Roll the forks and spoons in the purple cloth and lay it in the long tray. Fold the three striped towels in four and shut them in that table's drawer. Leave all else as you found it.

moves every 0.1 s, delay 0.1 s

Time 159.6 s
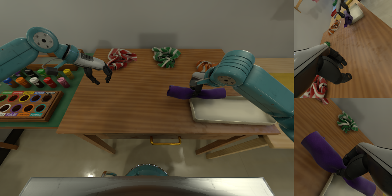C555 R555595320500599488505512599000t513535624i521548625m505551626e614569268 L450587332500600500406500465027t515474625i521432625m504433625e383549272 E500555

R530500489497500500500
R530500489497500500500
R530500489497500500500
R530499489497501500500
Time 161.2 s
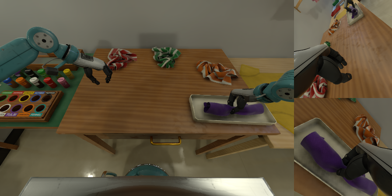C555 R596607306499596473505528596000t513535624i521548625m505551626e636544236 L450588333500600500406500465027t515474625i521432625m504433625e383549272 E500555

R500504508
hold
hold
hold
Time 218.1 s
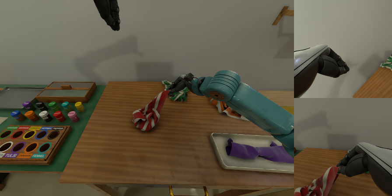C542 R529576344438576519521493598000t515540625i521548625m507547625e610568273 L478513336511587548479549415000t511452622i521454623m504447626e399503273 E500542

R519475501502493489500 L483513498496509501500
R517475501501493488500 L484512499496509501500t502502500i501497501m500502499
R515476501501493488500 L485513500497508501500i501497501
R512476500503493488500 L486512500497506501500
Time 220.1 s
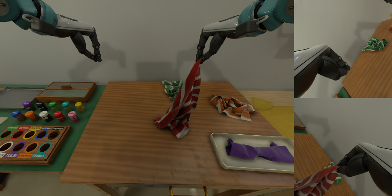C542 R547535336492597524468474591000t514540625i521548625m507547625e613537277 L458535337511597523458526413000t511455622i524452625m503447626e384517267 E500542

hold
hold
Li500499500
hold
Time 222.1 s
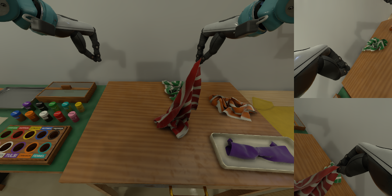C542 R547536336492597524468474591000t514540625i521548625m507547625e613537278 L458535337511597523458526413000t511456622i523453625m503448626e384517267 E500542

hold
hold
hold
hold
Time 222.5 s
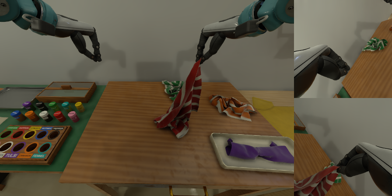C542 R547536336492597524468474591000t514540625i521548625m507547625e613537278 L458535337511597523458526413000t511456622i523452625m503448626e384517267 E500542

hold
hold
hold
hold
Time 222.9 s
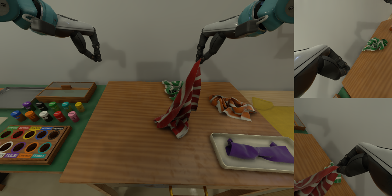C542 R547536336492597524468474591000t514540625i521548625m507547625e613537278 L458535337511597523458526413000t511456622i523452625m503448626e384517267 E500542

hold
Li500499500
hold
hold
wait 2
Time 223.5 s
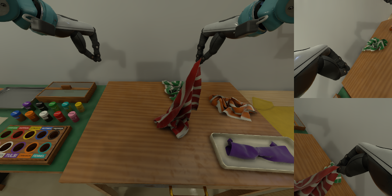C542 R547536336492597524468474591000t514540625i521548625m507547625e613537278 L458535337511597523458526413000t511456622i522453624m503448626e384517267 E500542

hold
hold
R497494500501500500500 L497504498498499498500t500501500i501494502m500500499
R493488499502500501500 L494509497497498495500t500510502i502488503m500492501
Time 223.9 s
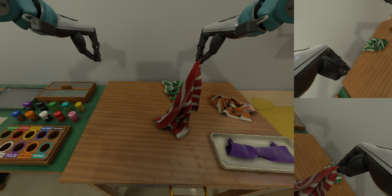C542 R547536336492597524468474591000t514540625i521548625m507547625e613537278 L458535337511597523458526413000t511456622i522453624m503448626e384517267 E500542

R488481498503500501500 L491515495495497491500t500523502i502478503m500485501
R485477498504500501500e491486507 L490520494493496489500t501526501i501476501m501477500
R484475498505500501500 L490522493492496488500i499481500m501483499
R485476498505500502500 L492522493493496488500t502509500i499487499
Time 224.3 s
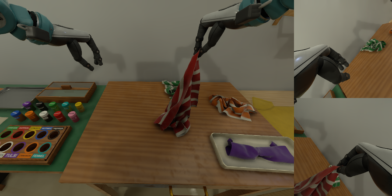C542 R542528335490595528468470590000t514540625i521548625m507547625e610533280 L456541335521596517465524410027t511475624i524434628m503433626e380522263 E500542

R485478498505500502500 L493521494493496488500i498495498
R485480498505500502500 L494522494492496487500
R485481498505500502500 L495522495492496487500t501500500i499500499
R485483499504500501500 L496522495493496488500t501499500
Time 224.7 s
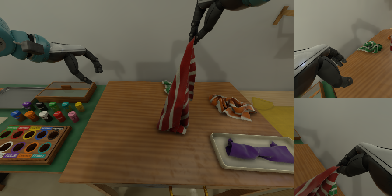C542 R536519335488593535469463588000t514540625i521547625m507547625e605528283 L453550332538592508474519405046t513484624i522423626m504423625e375529258 E500542

R486485499504500501500 L497522495494495488500
R486487500504501501500 L498522495494495487500i500501500
R485488500504501501500 L500522495495494487500t501499501i499501500
R485489500504501501500 L501522495496493487500
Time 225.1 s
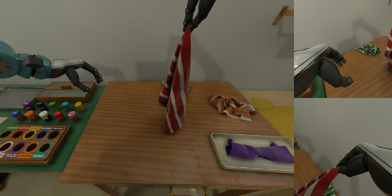C542 R530512334486591540471458586000t514540625i521547625m507547625e600524286 L453559329554584503484514402045t514483624i522423626m504423625e372534253 E500542

R486490500503502501500 L504523495497493488500t501500500
R486490500503502501500 L505523495497493488500
R486491500503502501500 L507522495497493487500e498506494
R486491500504502501500 L509522495497493487500
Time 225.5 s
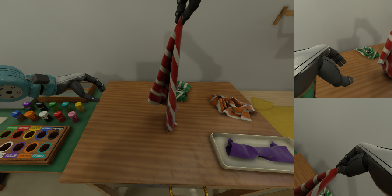C542 R523507335486588545473453584000t514540625i521547625m507547625e595521288 L454568327568573505496511401044t515483624i521424626m504423625e370539248 E500542

R486492501504502501500 L510522496497493487500
R486494501503502501500 L511523496497493487500
R486495501503502501500 L513523496497493487500
R487496501503502501500 L515522496497494488500
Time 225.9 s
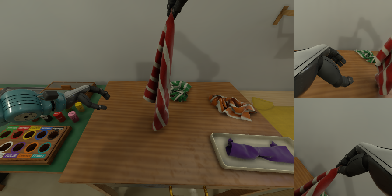C542 R517504335487586549476449583000t514540625i521547625m507547625e589518289 L459577325580559510508506400045t515483624i521424626m504423625e370543247 E500542

R490498501503501501500 L512517497497495490500
R494499501502501501500 L508510499498496493500
L504505500
R499500500 L502502500500499499500
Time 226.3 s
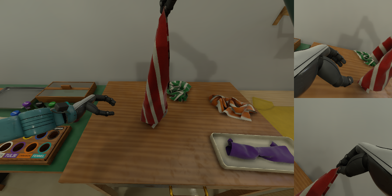C542 R513503336486584553479446581000t515540625i521547625m507547625e586517290 L464584324587548513515500401045t515483624i521424626m504423625e371550249 E500542

L500500500
hold
hold
hold
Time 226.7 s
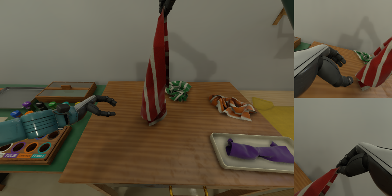C542 R513503336486584553479446581000t515540625i521547625m507547625e586517290 L465584324587547514516500401045t515483624i521424626m504423625e371551249 E500542

hold
hold
hold
hold
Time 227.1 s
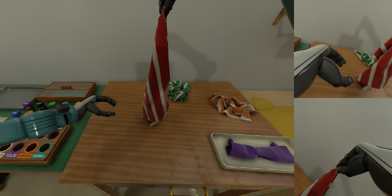C542 R513503336486584553479446581000t515540625i521547625m507547625e586517290 L465584324587547514516500401045t515483624i521424626m504423625e371551249 E500542

hold
hold
hold
hold
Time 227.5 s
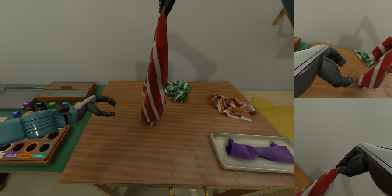C542 R513503336486584553479446581000t515540625i521547625m507547625e586517290 L465584324587547514516500401045t515483624i521424626m504423625e371551249 E500542

hold
hold
hold
hold
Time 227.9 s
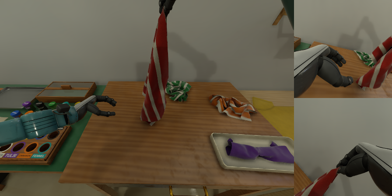C542 R513503336486584553479446581000t515540625i521547625m507547625e586517290 L465584324587547514516500401045t515483624i521424626m504423625e371551249 E500542

hold
hold
hold
hold
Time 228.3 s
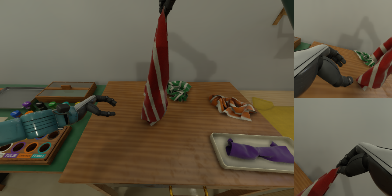C542 R513503336486584553479446581000t515540625i521547625m507547625e586517290 L465584324587547514516500401045t515483624i521424626m504423625e371551249 E500542

hold
hold
hold
hold
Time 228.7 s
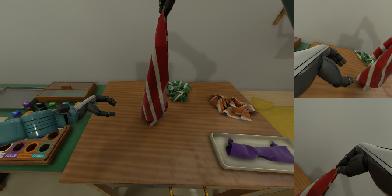C542 R513503336486584553479446581000t515540625i521547625m507547625e586517290 L465584324587547514516500401045t515483624i521424626m504423625e371551249 E500542

hold
hold
hold
R501500500500502500500 L500499499501502503500
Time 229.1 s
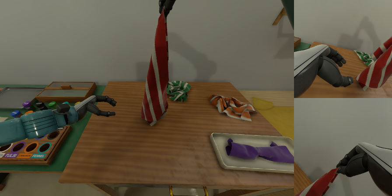C542 R513503336486584553479446581000t515540625i521547625m507547625e586517290 L465584324587547514516500401045t515483624i521424626m504423625e371551249 E500542

R501500501501504500500 L501499499502505506500
R502499501501507500500 L502499498503508510500
R503499502502508500500e496492498 L503499497503510513500e501492505
R503500502502509500500 L504498496504511514500e502482509
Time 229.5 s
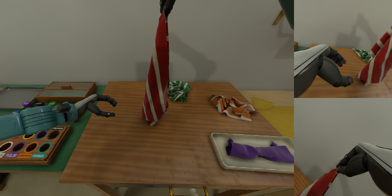C542 R514503336490583554485445582000t515540625i521547625m507547625e584516290 L465584323582556509508505400045t515483624i521424626m504423625e371549250 E500542

R503500502502509500500 L505499495504511514500
R503500502501510500500t504532485 L505498497505511515500
R503499502501510500500 L506500496504512515500
R503499501502509500500e494491498 L506499496504512514500
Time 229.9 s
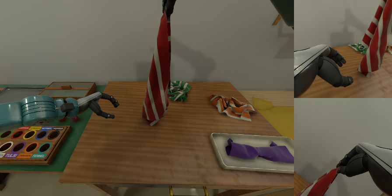C542 R515503337498582557496443582000t515540625i521548625m506547625e582513290 L467584321570572501490511401045t515483624i521424626m504423625e372542254 E500542

R503500502502509499500 L507499496504511514500
R503500502501510499500e493487496 L508499496504511515500
R502500502501510500500 L508500495504511515500
R503499502502509500500e495489496 L508500495504511514500
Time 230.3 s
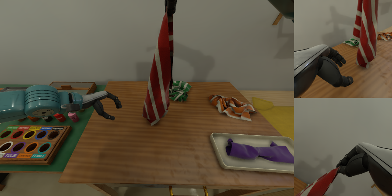C542 R517502338506581559507441581000t515540625i521548625m506547625e579509289 L469585319553585495471512405045t515483624i521424626m504423625e375537259 E500542

R503500502502509500500e494489496 L508500495504511514500
R503500502502509500500e493489496 L508500496504511514500
R503500502502510500500e492489496 L509500495504511514500e513485516
R503500503501510500500e492487494 L509500495507510513500e513486513
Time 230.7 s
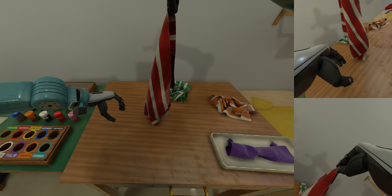C542 R518503339514579559518439577000t515540625i521548625m506546625e577505288 L471585317533594493454510412045t515483624i521424626m504423625e379532265 E500542

R503499502501510500500e491485493 L509501494510509512500
R503499502501511499500e489484492 L510502493511508512500
R502500502501511499500e488485492 L511502493511508512500
R503500503501511499500e488486492 L511503494512509511500
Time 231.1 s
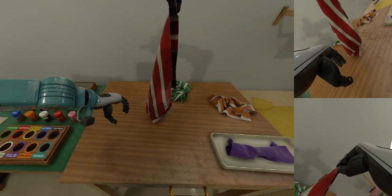C542 R520502340524578558529438572000t515540625i521548625m506546625e573499285 L475586315515599504441512420045t515483624i521424626m504423625e384528271 E500542

R503500503501511499500e487487492 L512503494512509511500
R503500502501511499500e486488492 L512504493512508511500
R503500502502510499500e485489493 L513504493512508511500
R503500503502510500500e485490493 L513505493512508511500
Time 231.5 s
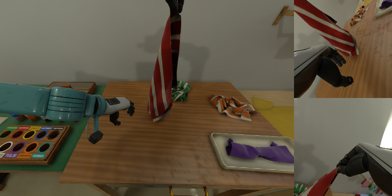C542 R522502341534577554539436566000t515541625i521548625m506546624e567493282 L479587313500598520430515431045t515483624i521424626m504423625e390526277 E500542

R503500503501511500500e483489492 L514505493512508512500
R503500503501511499500e482490491 L514506492512509512500
R503500503501511499500e482491491 L515506493512509511500
R503500503501511499500e481493492 L515507493512508511500
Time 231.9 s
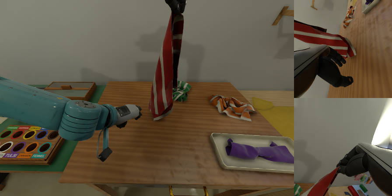C542 R524503342543575550548434558000t515541625i521548625m506546624e560489278 L484589311488592538419513443045t515483624i521424626m504423625e400525284 E500542

R503499503501510499500e482495493 L515506493511508511500
R502500502501508500500 L512505494509506508500
R501500501501505500500e490498497 L508503496506504505500
L503502498503502503500
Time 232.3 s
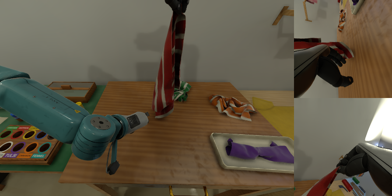C542 R525502343549575545555434550000t515541625i521548625m506546624e553487276 L490591309481583553412510453045t515483624i521424626m504423625e412525291 E500542

R500499499500501500500
hold
hold
hold
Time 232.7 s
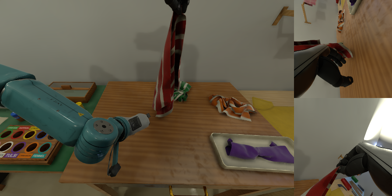C542 R525503343550575544556433549000t515541625i521548625m506546624e551487275 L490592309480581554412509454045t515483624i521424626m504423625e414525292 E500542

R500500500
hold
hold
hold
hold
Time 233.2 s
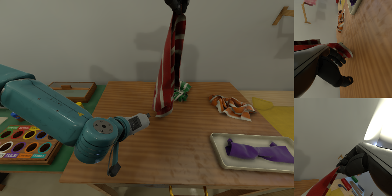C542 R525503343550575544556433549000t515541625i521548625m506546624e551487275 L490592309480581554412509454045t515483624i521424626m504423625e414525292 E500542

hold
hold
hold
hold
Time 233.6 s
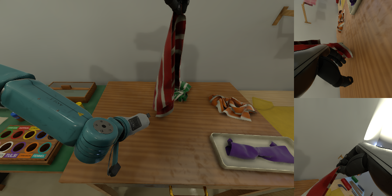C542 R525503343550575544556433549000t515541625i521548625m506546624e551487275 L490592309480581554412509454045t515483624i521424626m504423625e414525292 E500542

hold
hold
hold
hold
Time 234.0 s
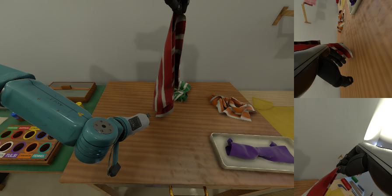C542 R525503343550575544556433549000t515541625i521548625m506546624e551487275 L490592309480581554412509454045t515483624i521424626m504423625e414525292 E500542

hold
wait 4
R498503500 L500501501501499501500
R496506501500499500500 L500502501503497502500
R493509502500497500500 L500504502505496503500
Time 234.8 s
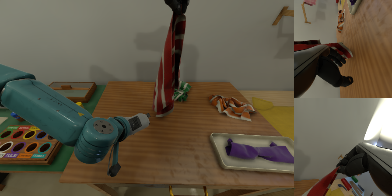C542 R525503343550575544556433549000t515541625i521548625m506546624e551487276 L490592309479581555412509454045t515483624i521424626m504423625e414525292 E500542

R491511502500497500500 L500504503506495504500
R490512502500497500500 L499505503507494504500
R490512502500497500500e498508506 L499505503507493504500
R493509501e500508506 L499504503506495503500
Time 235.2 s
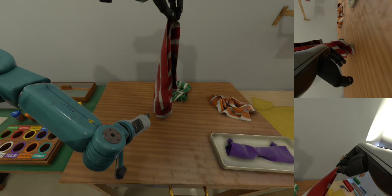C542 R521507344548574546554433551000t515541625i521548625m506546624e550489277 L490593310471575559415508448045t515483624i521424626m504423625e421527295 E500542

R496506501500498500500 L500502502504497502500
R497502500 L500501501502498501500
hold
hold
